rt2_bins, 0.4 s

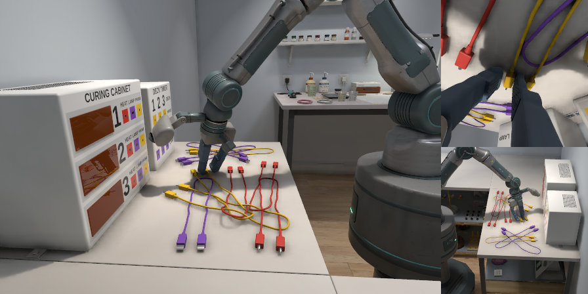R 563 266 17, 35 -16 -92, 62 78 10, 21. Base. Camera 164 904 314, 45 -84 -30, -88 -47 -3

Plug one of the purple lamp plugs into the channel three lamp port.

0 128 128 128 128 128 130 255 128 128 128
